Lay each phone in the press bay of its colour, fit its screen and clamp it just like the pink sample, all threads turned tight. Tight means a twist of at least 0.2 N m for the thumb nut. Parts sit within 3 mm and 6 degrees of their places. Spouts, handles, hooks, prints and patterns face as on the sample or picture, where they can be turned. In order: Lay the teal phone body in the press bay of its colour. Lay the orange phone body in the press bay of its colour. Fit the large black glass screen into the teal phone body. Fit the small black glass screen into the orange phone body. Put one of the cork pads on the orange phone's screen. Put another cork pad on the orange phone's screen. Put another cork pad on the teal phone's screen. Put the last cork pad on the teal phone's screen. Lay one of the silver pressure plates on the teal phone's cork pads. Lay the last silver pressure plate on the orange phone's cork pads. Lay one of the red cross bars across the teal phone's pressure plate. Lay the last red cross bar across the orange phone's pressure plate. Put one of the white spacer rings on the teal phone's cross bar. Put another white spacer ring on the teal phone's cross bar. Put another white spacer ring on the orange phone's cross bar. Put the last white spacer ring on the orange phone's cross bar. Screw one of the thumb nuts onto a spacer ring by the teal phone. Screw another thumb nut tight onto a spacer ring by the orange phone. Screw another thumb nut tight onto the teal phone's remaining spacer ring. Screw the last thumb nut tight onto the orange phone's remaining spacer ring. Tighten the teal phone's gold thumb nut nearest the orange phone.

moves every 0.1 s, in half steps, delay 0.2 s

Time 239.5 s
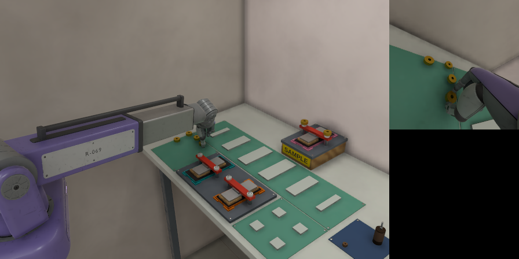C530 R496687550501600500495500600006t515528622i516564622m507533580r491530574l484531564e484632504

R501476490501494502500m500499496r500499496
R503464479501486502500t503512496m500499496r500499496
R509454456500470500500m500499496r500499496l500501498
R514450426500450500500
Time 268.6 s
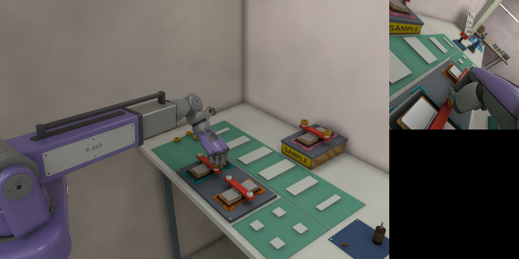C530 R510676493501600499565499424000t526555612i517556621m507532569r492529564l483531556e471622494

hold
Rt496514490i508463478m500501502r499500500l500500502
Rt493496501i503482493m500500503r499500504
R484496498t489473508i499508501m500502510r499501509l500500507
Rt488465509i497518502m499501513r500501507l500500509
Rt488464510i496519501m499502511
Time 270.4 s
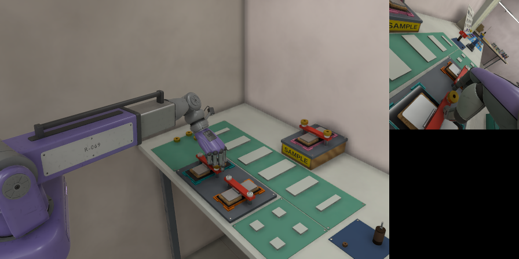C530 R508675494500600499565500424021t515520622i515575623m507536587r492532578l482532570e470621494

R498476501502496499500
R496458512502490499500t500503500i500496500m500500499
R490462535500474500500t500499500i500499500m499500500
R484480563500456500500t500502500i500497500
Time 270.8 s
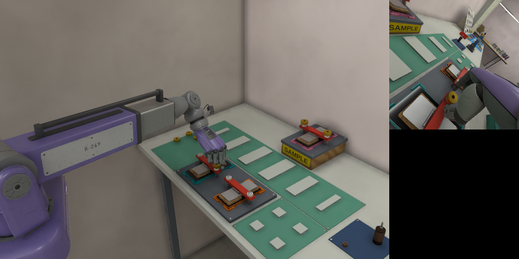C530 R508672494500600500567500425020t515521622i515574623m507536587r492532578l482532570e470620494

R478494589500438500500t500499500i500502500
R473504607500424500500
R470510614500418500500m501500500
R470512614503418501500
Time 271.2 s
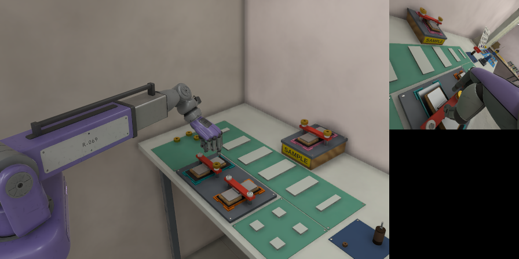C530 R503669512500600499591500459019t515521622i515573623m506536587r492532578l482532570e462616500

R470514614503418501500
R469518616503416501500
R471522615504418502500
R472524610504420502500
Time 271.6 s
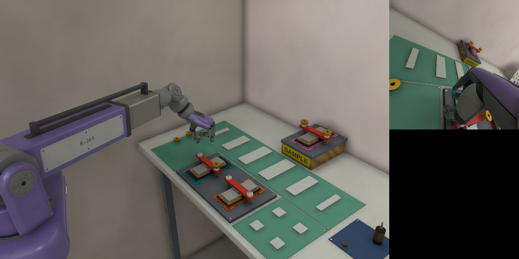C530 R498672533500600498600500510020t515521622i515574623m507536587r492532578l482532570e457618506

R475522596503430501500
R480518575503444501500
R487512552503462501500
R493508529503478501500
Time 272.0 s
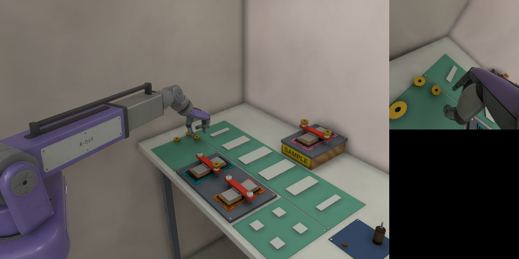C530 R492677555500600498581501558020t515521622i515574623m507536587r492532578l482532570e458622514

R496504512503488501500
R497502507501492502500
R498500501501496502500
hold
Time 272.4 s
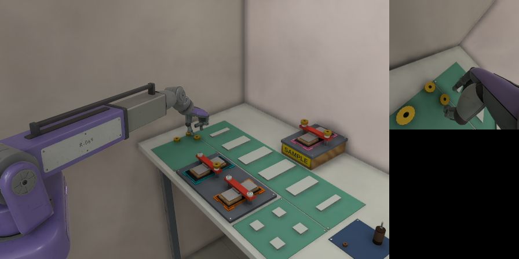C530 R491679561500600499571501570020t515521622i515574623m507536587r492532578l482532570e460624518

hold
R499510498503500501500
R497524499
R497530499
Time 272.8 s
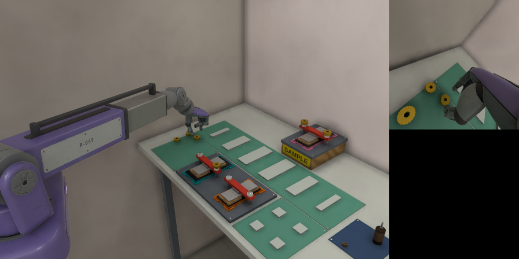C530 R490679561500600499570501571020t515521622i515574623m507536587r492532578l482532570e461625518

R497528499t500501500i500499500
R499522498t500505500i500496500
R501516497
R501508497t500504500i500495500
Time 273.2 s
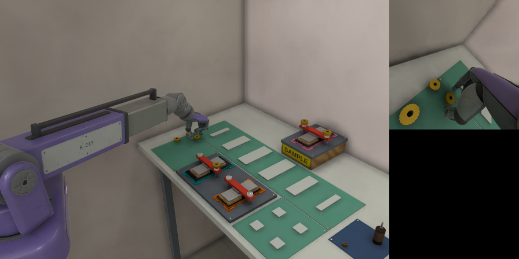C530 R490685562499600500570500571019t515521622i515574623m507536587r492532578l482532570e460630518

Rt500503500i500495500
Rt500503500i500495499
Rt499504500i500494499
Rt500504500i500497500
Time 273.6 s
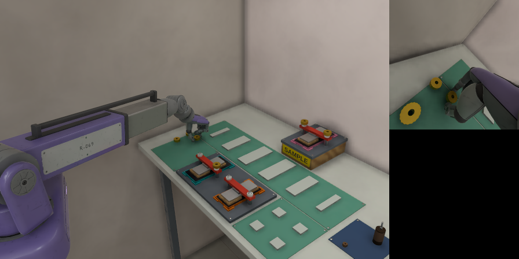C530 R490687561499600500570500571012t515525622i515568623m507536587r492532578l482532570e461632518

Rt500501500i500503501
Rt500506499i500499500m500499499r500499498l500500499
Rt501510497i501493499m500498496r500499496l501499497
Rt501514496i502488497m500498496l502499496
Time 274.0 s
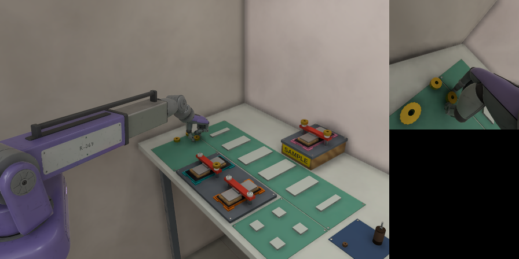C530 R490687561499600500570500571010t515526622i515567623m507536587r492531578l482532570e461631518

R501496497m500498496r500499496l502499496
R501488497502498499500t501513497i502488498m500498496r500499496l501499496
R502476489502492499500m500498496r500499496l501499496
R507462474500482500500m500499496r500499496l501499496
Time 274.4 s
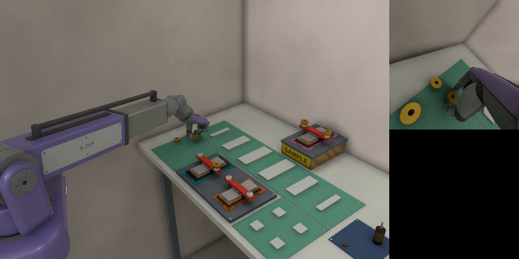C530 R490686561499600500570500571005t515529621i516565623m507533581r492530573l483531564e461631517

R515458447500464500500m500499496r500499496l501500497
R525460419501444502500m500499496r500499496l501500497
R534464399501428502500i501489498m500499496r500499496
R537466389500420500500m500500496r500499496l500501498
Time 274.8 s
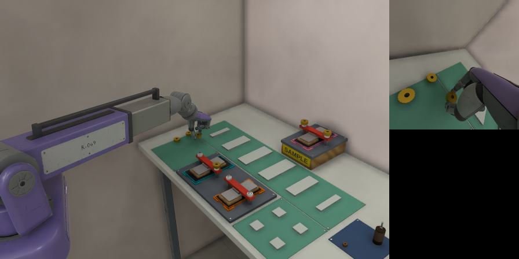C530 R492680554500600500556500583005t515529622i516564623m507532577r492529569l484530560e464626511

R537468386500418500500
R536470385501418502500
R537472386501418502500m500500497r500500497
R536474387500418500500
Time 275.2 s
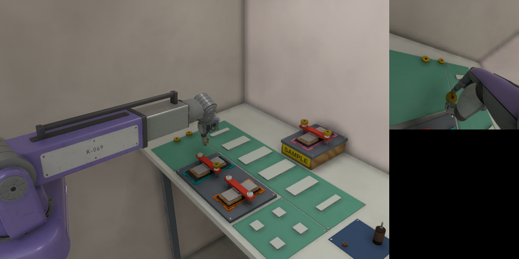C530 R501673529500600500496500600004t515529622i516564623m507532573r492528566l484531557e487620485

R537476386498416501500
R537478386498418501500
R538482384498418501500
R536486385498418501500
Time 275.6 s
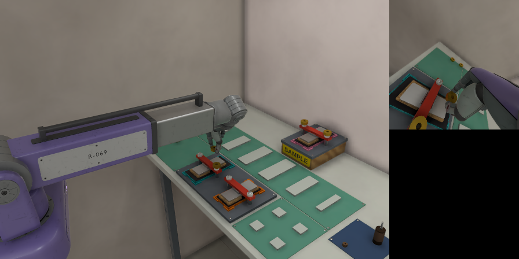C530 R507669509500600501448499585004t515529622i516564623m507532570r492528565l483531557e501617475

R532490397497426502500
R527494415497438502500
R518498437496456501500
R511502459497472499500
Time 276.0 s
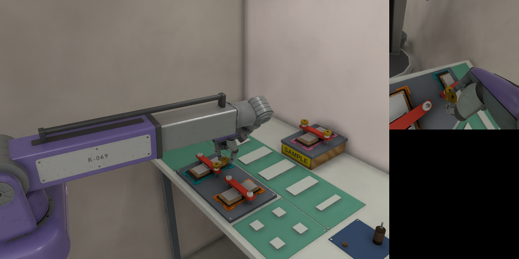C530 R515667488500600501411499546004t515529622i516564623m507532570r492528565l483531557e518615467

R508506476497484499500
R504506488498492501500
R500502493498496501500
hold
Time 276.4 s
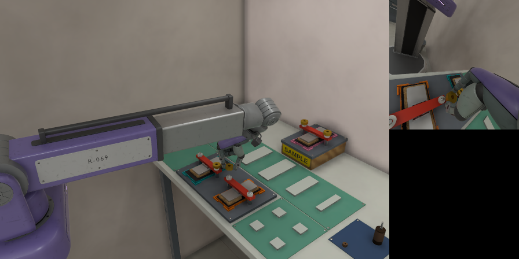C530 R517668480499600501404499529004t515529622i516564623m507532570r492528565l483531557e523616465

hold
R499498498
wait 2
R496500493499500498500
R494502492
